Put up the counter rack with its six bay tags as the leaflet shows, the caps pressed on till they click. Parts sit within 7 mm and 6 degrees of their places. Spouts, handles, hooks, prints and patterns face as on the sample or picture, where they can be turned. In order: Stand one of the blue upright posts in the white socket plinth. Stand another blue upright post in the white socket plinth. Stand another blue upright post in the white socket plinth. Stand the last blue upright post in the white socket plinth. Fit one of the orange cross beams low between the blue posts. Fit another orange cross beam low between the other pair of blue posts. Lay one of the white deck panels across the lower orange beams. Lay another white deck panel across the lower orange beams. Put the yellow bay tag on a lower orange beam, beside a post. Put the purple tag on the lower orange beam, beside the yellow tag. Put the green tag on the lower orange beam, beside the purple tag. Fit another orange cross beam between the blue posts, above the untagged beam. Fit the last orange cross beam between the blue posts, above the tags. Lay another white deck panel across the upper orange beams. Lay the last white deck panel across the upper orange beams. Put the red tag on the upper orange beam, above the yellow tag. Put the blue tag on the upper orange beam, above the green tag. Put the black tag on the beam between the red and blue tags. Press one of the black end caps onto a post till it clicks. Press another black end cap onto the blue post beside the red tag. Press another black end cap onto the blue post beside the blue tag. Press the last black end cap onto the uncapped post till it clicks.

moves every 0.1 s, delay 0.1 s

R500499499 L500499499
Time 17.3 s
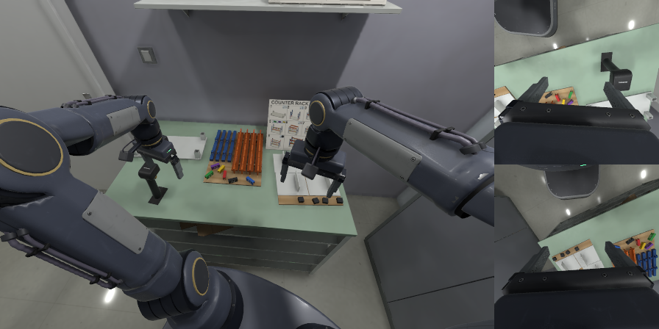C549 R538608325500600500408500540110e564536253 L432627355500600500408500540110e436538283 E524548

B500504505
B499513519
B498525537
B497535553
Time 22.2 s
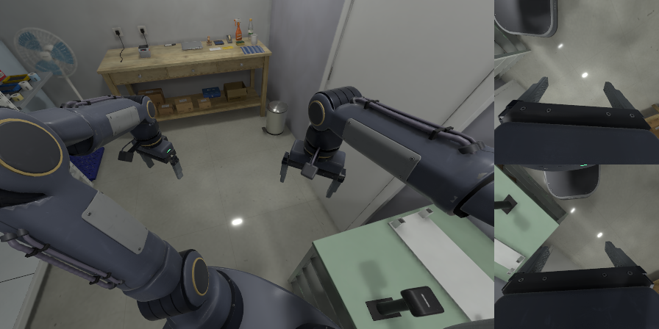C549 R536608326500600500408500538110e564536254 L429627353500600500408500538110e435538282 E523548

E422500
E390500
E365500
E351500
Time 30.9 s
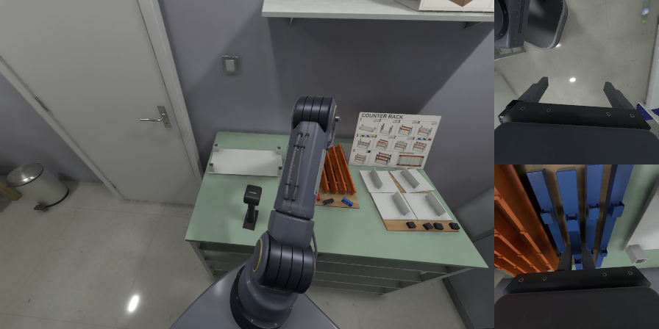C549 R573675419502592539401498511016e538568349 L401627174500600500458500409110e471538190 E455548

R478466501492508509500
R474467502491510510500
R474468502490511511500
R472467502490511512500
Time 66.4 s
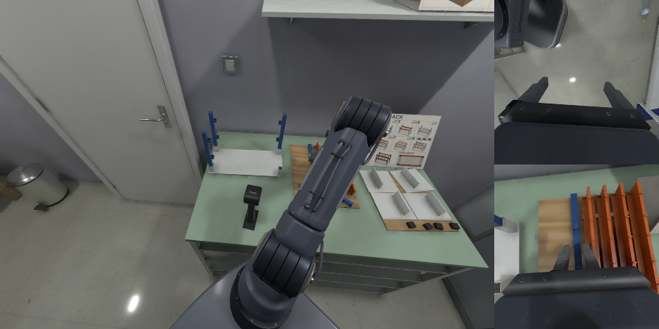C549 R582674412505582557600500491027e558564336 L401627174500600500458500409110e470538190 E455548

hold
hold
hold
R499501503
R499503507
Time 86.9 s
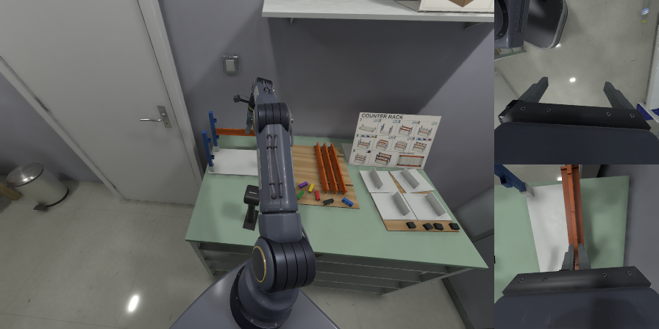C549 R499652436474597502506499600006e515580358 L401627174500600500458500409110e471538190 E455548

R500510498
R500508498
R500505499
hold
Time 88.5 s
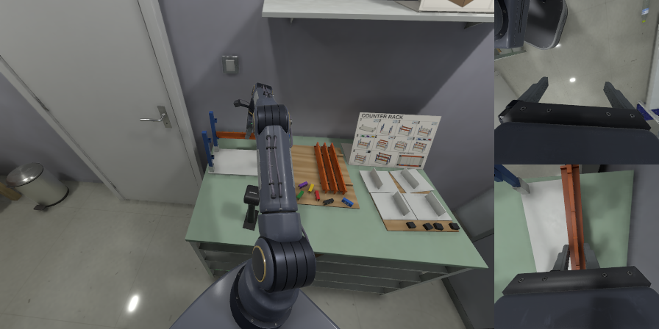C549 R499656436474597502506500600027e515581359 L401627174500600500458500409110e471538190 E455548

R506480497500498500500
R513474493501495499500
R523474487501491499500
R533479480502486498500
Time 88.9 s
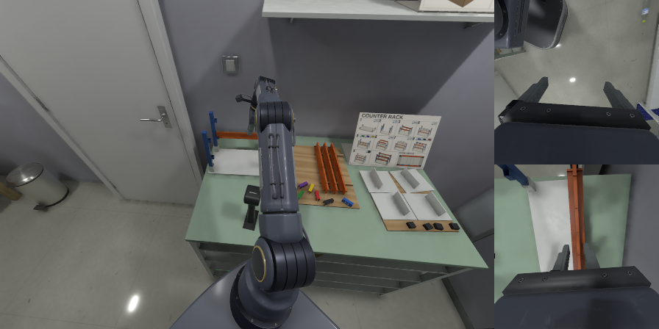C549 R504647433475597501499499600027e518575356 L401627174500600500458500409110e471538190 E455548

R541485476502482497489
R544485475502481497500
R544486475502481497500
R544486475502481497500
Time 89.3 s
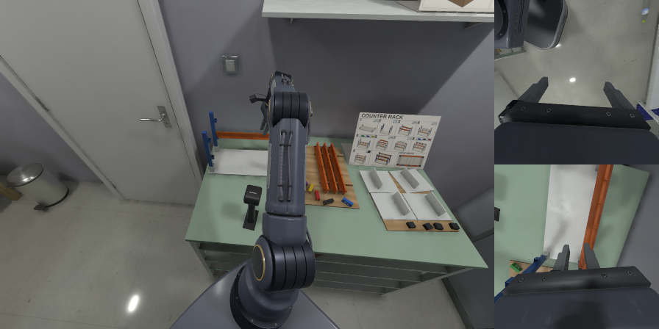C549 R522641424479598498473496596017e526566349 L401627174500600500458500409110e471538190 E455548

R543487476502480497500
R543489477502480497500
R543493479502481497500
R544498482502481497500
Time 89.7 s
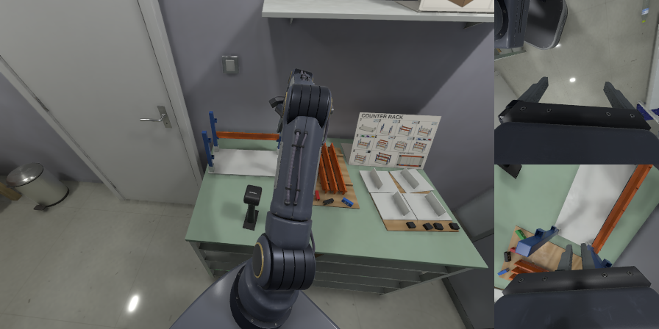C549 R540637415484599497447494584016e533559343 L401627174500600500458500409110e471538190 E455548

R544503485502481497500
R543508488502481497500
R544513491502480497500
R542518494502480497500
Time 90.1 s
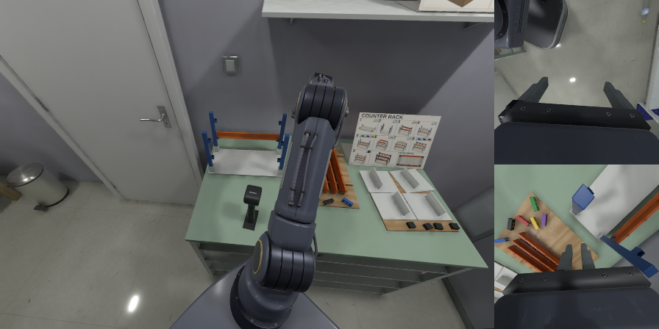C548 R558641410489599496425495566016e539560342 L401627174500600500458500409110e470538190 E455548

R544522496503480497500
R543524497503481497500
R543525498503481497500
R544526498502481497500
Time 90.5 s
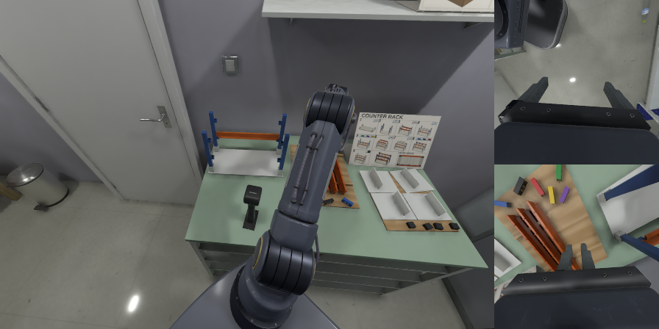C549 R577651409494600497409496542016e546567345 L401627174500600500458500409110e470538190 E455548

R544526499502481497500
R542526499503481497500
R538526498503483497500
R530524498502487497500
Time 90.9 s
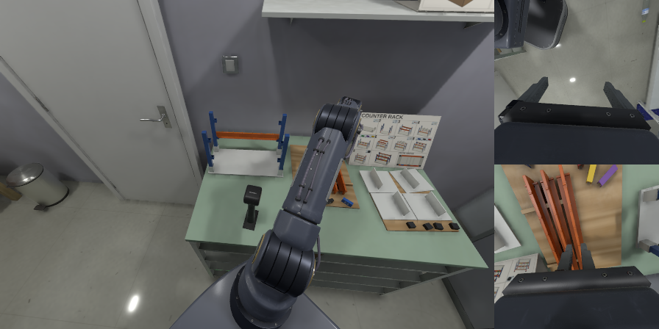C549 R594662408498600499401499516016e555577347 L401627174500600500458500409110e470538190 E455548

R518520500501491498500
R507516500501496499500
R501509499
R499503499
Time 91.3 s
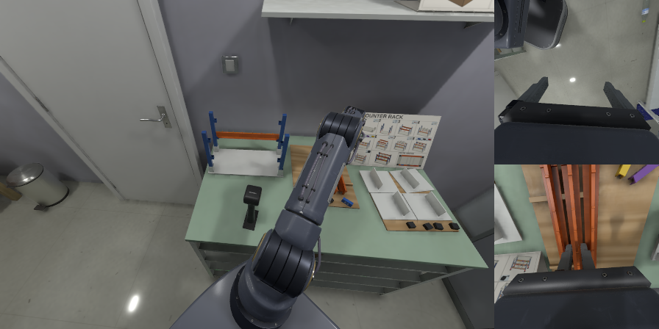C549 R599669408500600500400500509016e558581348 L401627174500600500458500409110e470538190 E455548

hold
hold
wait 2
R500502499
R500507499
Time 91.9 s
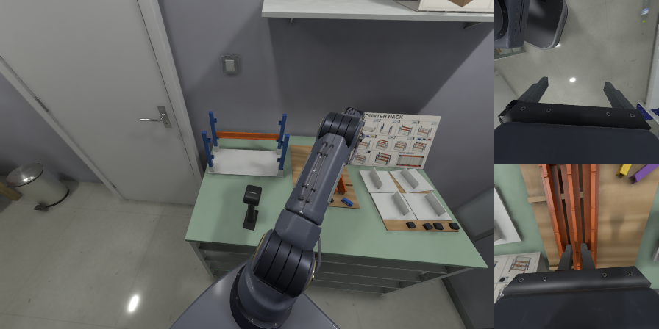C549 R599670408500600500400500509016e558582349 L401627174500600500458500409110e470538190 E455548

R500514499
R499517499
R499518499
R499516499500500500484
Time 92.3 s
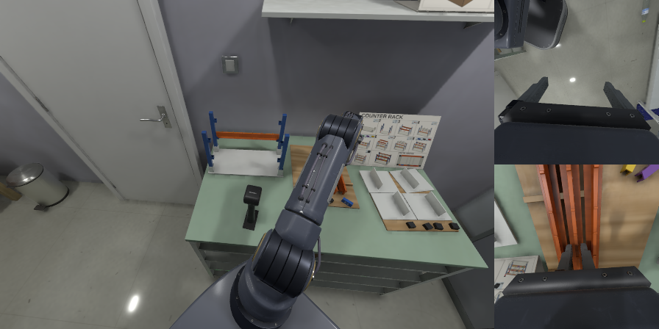C549 R599676408500600500400500509016e558585350 L401627174500600500458500409110e470538190 E455548

R500511500
R500506500
R499503499
hold
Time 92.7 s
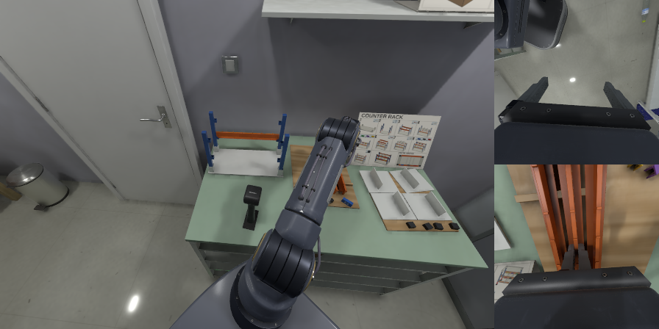C548 R599680408500600500400500509006e559587351 L401628174500600500458500409110e470538191 E455548

hold
R499498499
R499491499
R498479498
R496468497500502500500
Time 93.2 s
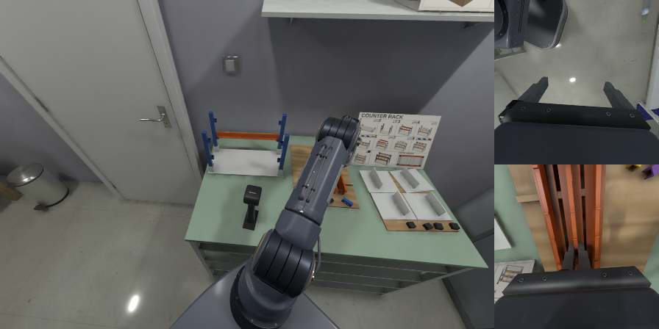C549 R599677408500600500400500509006e558584350 L401627174500600500458500409110e470538190 E455548

R490461493500506500500
R483460488500509500500
R476460483499513500500
R470461480499517500500
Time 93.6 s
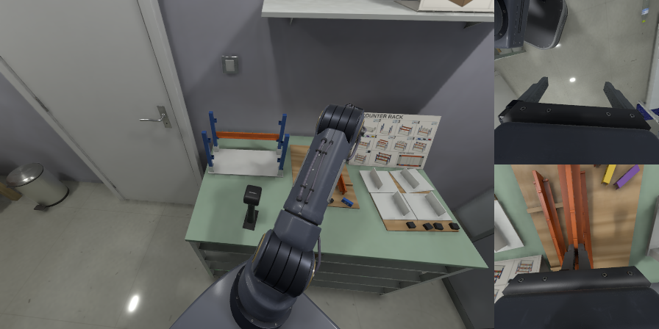C549 R592661404500600500402500521006e552570344 L400627174500600500458500409110e470538190 E455548

R467460478499519500500
R465459477499519501500
R466460477499518501500
R467461477498518500500
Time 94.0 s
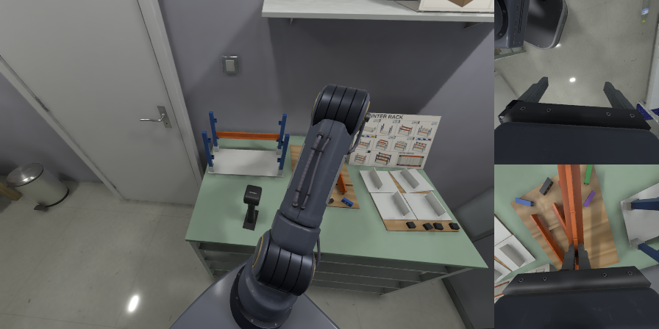C549 R579645394499600499412500547006e544554333 L401627174500600500458500409110e470538190 E455548

R467461477498519500500
R466460478499519500500
R466460478500518501500
R466461477500518501500
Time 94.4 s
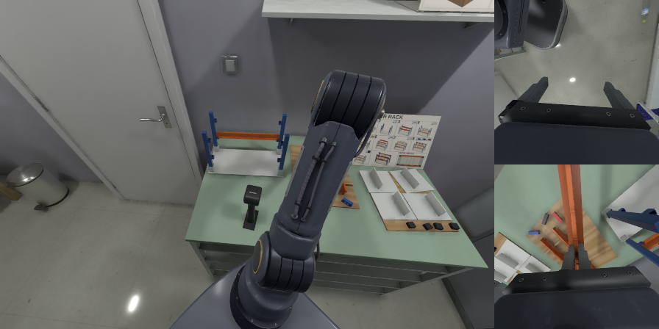C549 R565628385499600498428501569006e539543318 L401627174500600500458500409110e471538190 E455548

R466461478499518500500
R467461478499518500500
R466460478500518500500
R467460478500518500500
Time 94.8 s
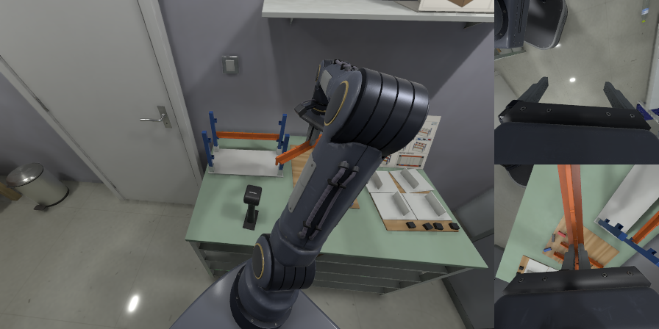C548 R549610374498600498452501588006e540537301 L401627174500600500458500409110e471538191 E455548

R466460478500518499500
R466460479500518499500
R466461479501518499500
R467462480501517500500
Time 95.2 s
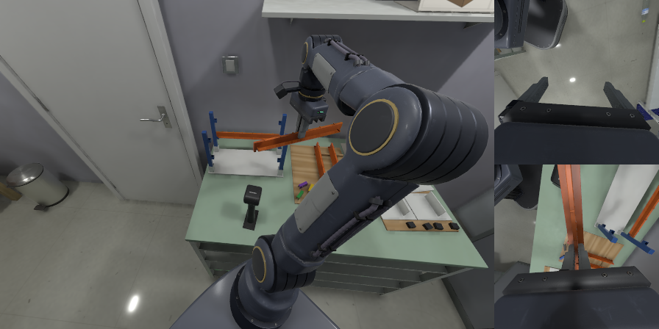C548 R537596367500600499473501596006e543536289 L401627174500600500458500409110e471538191 E455548

R467467482501516500500
R469474486500515500500
R471485493500513500500
R473494499500511500500
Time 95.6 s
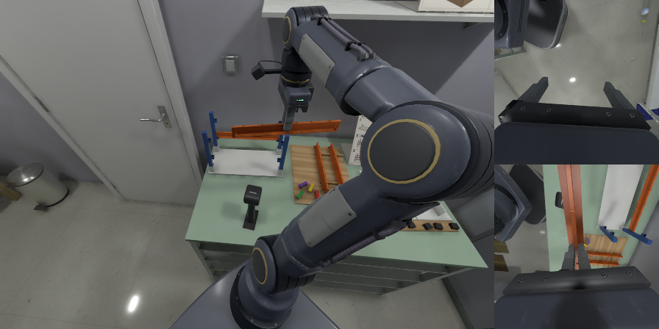C548 R524585361500600500495500600006e545537286 L401628174500600500458500409110e471538191 E455548

R476504505500508500500
R477513510500506500500
R480524517500504500500
R481532522500503500500
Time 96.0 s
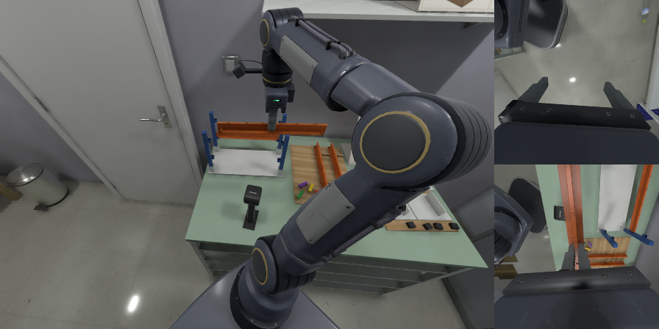C548 R514591365501600500505500600006e543537293 L401628174500600501458500409110e471538191 E455548

R483538525
R484541527
R484543529
R484544529
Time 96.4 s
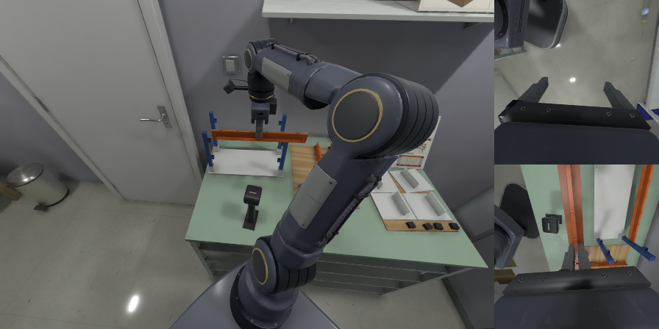C548 R507608376501600500506500600006e539538306 L401628174500600501458500409110e471538191 E455548

R484544529
R485543529
R486542528e489516537
R487537525
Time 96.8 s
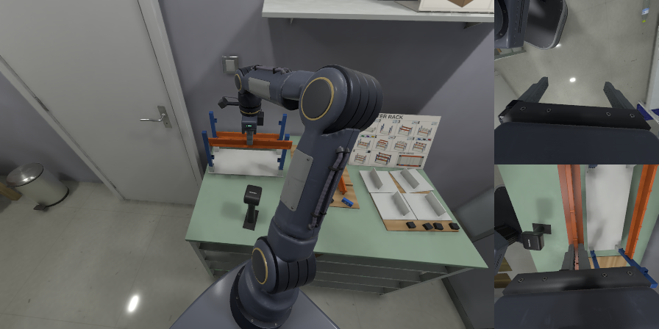C549 R500627388501600500506500600006e533543321 L401627174500600500458500409110e471538190 E455548

R490528519
R493516511
R497507505
hold
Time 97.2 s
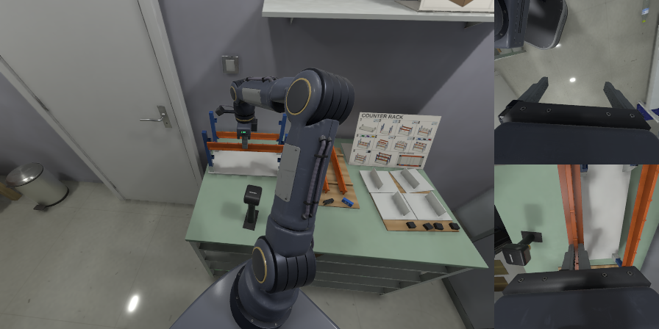C549 R497636394500600500506500600006e530548329 L401627174500600500458500409110e471538190 E455548

hold
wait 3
R500503499
R500508500
R501516501
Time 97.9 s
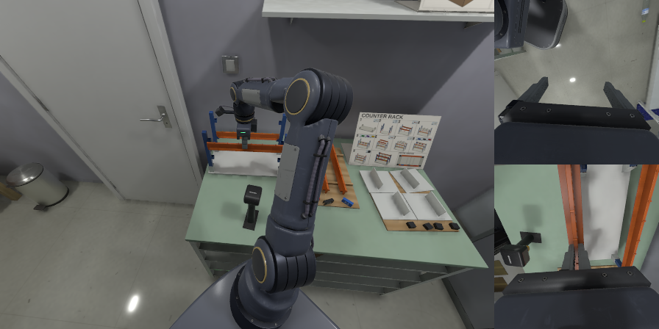C549 R497637394500600500506500600006e530548330 L401627174500600500458500409110e471538190 E455548

R501522503
R501522508
R501519513
R501513515
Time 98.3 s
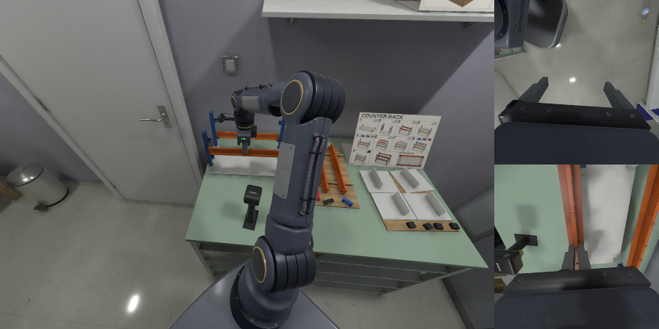C549 R497646397501600500506500600006e528552335 L401627174500600500458500409110e471538190 E455548

R501511513
R501510508
R501511502
R500511499
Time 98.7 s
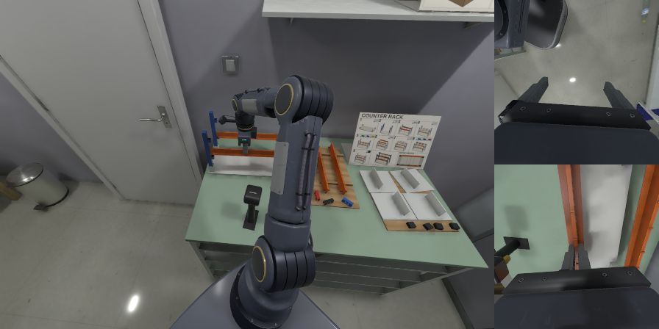C549 R498651401501600500506500600006e527555340 L401627174500600500458500409110e471538190 E455548

R500510499
R500508499
R500505499
R500502499
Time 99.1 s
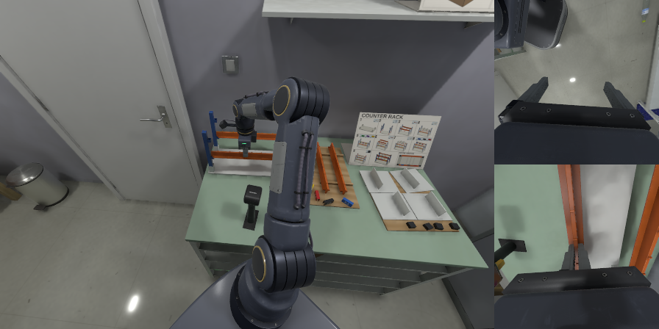C549 R497656401500600500506500600006e527557341 L401627174500600500458500409110e471538190 E455548

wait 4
R501501499500500500521
hold
hold
R500501499
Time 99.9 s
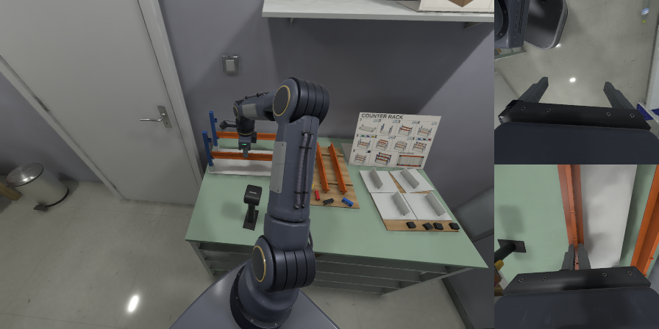C548 R498656401500600500506500600007e527557341 L401627174500600500458500409110e471538190 E455548

hold
hold
R500495499
R500488500
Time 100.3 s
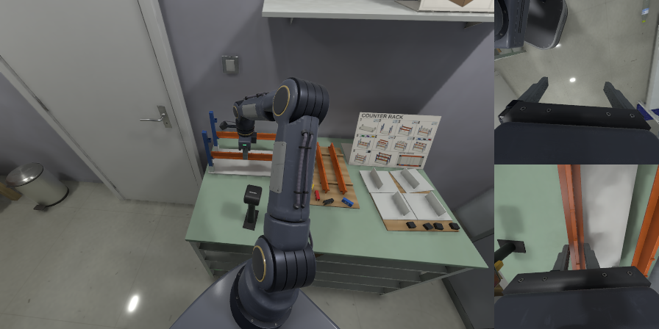C549 R497656401500600500506500600027e527557341 L401627174500600500458500409110e471538190 E455548

R503481497500499500500
R509476491500496501500
R520477482501492502500
R532482472501489502500
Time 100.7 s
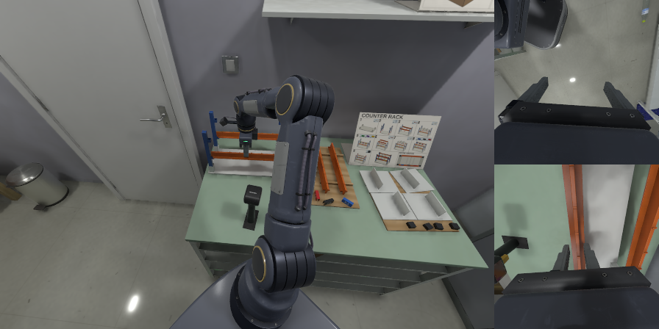C549 R500648399499600500502500600027e530551334 L401627174500600500458500409110e471538190 E455548

R539489466500486503500
R542490464500485503500
R543492467501485503500
R544494470501484502500
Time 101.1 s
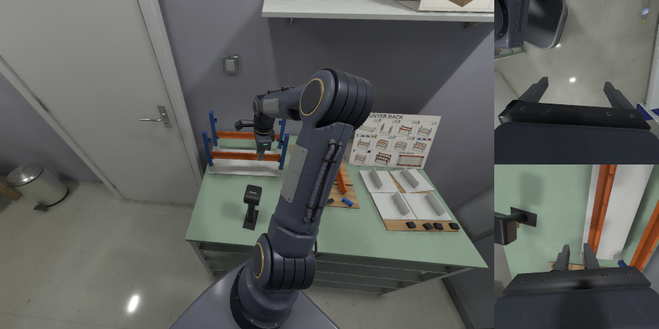C548 R516643385495600501482498598027e538543319 L401627174500600500458500409110e471538190 E455548

R545496475501484502500
R547498480502484502500
R549501485503484501500
R550504490503484501500
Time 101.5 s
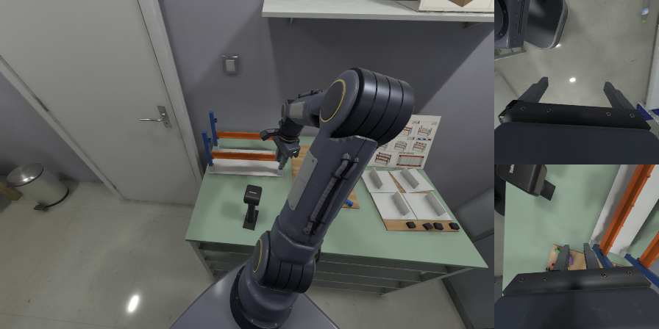C548 R536642376491600503461494592027e540540309 L401627174500600500458500409110e471538191 E455548

R551506495503484500500
R554508500504484500500
R554510504505484500500
R554511505506484500500
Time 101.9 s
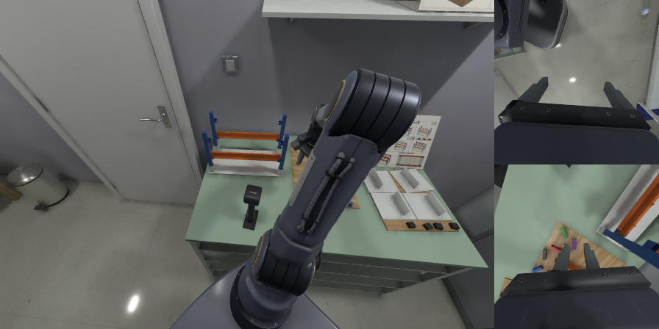C548 R561646375489599507439488578027e542542313 L401627174500600500458500409110e471538191 E455548

R554511505506484499500e518513516
R555511506505484498500
R554511506505485497500
R555511506506484496500
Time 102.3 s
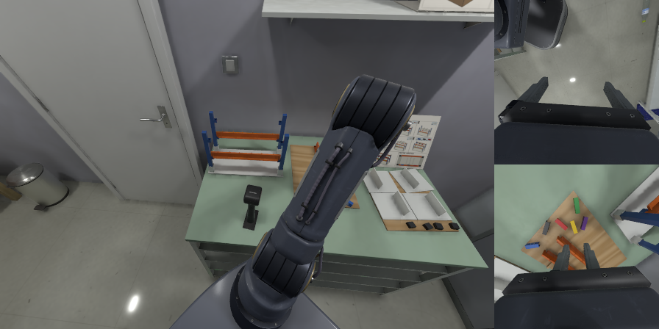C548 R581650377489599511424484563027e551548320 L401627174500600501458500409110e470538191 E455548

R554510505506485496500
R555510505506485495500
R555511506506484494500
R556511506506484493500
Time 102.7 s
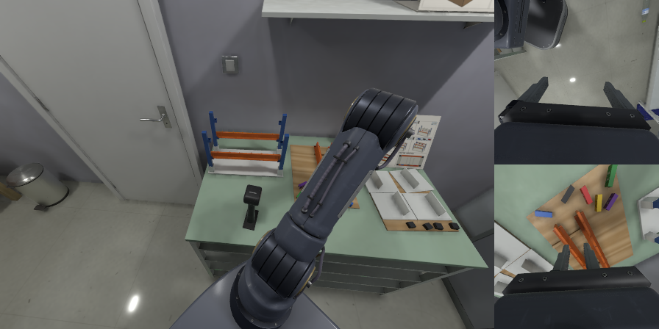C548 R604655380491598517411485544027e562558325 L401627174500600501458500409110e470538190 E455548

R555510506506485492500
R554510506506485492500
R555511507506484492500
R555510507506485492500
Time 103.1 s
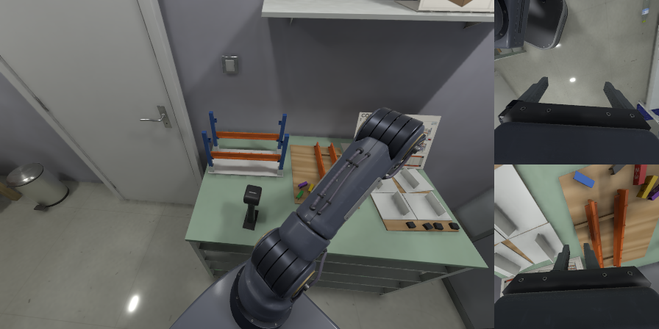C548 R628660382497597524403491521027e574571327 L401627174500600501458500409110e470538190 E455548

R548511506506487493500
R537514505505490494500
R522514504503494496500
R508512503
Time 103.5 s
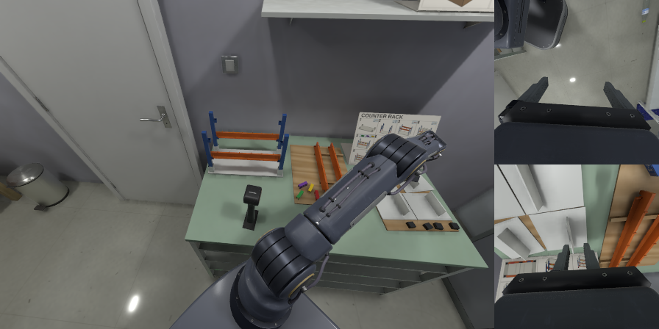C548 R646666385500595530400499504027e584586327 L400627174500600500458500409110e470538190 E455548

R501508502
hold
hold
hold
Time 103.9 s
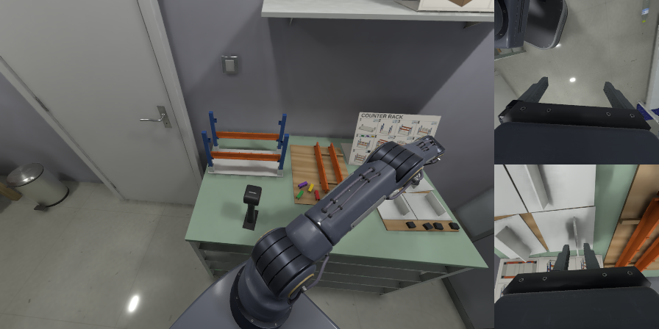C548 R647669386501595531400500503027e584588327 L400627174500600500458500409110e470538190 E455548

hold
hold
R499503501500499500500
R499508502
R499515504
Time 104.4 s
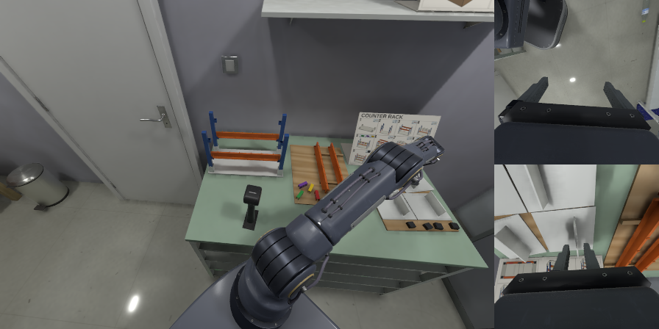C548 R647670386501595531400500502027e585589327 L401627174500600500458500409110e470538191 E455548

R499518506
R499519506
R499517505500500500473
R500512504
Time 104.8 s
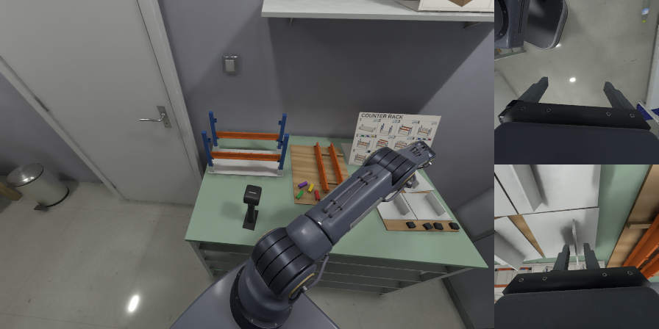C548 R647678389500595531400500502027e586596329 L400627174500600500458500409110e470538190 E455548

R499507503
R499503501
hold
hold
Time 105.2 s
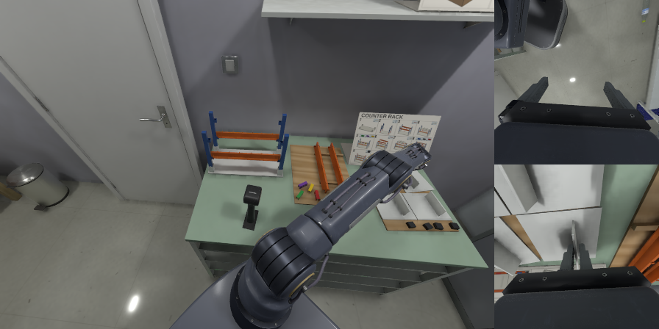C548 R647681389500595531400500502003e586598330 L400627174500600500458500409110e470538190 E455548

hold
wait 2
R500494500
R499487500
R499476500
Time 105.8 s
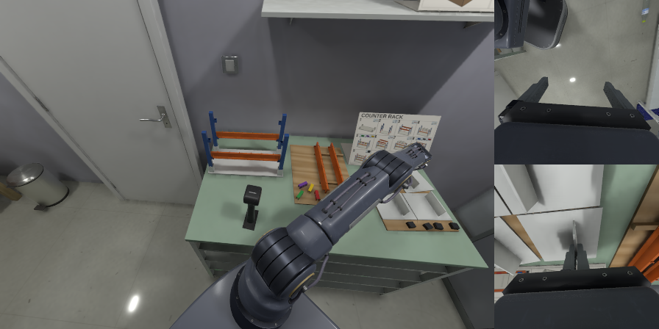C549 R647678389500595531400500502003e586597329 L400627174500600500458500409110e470538190 E455548

R496468500
R490462501
R482461503
R473460506
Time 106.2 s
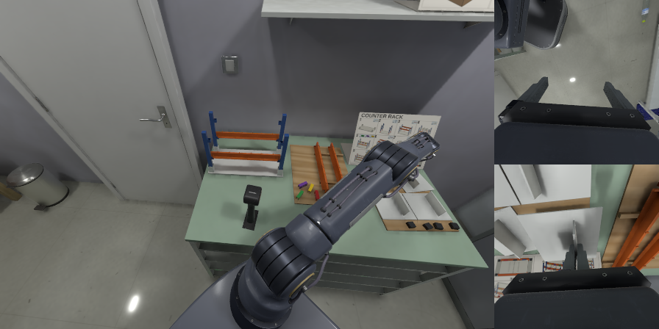C548 R643664390501595531400500502003e582585329 L400627174500600500458500409110e470538190 E455548

R465459507
R460460508500500500500
R459459508500501500500
R459460508
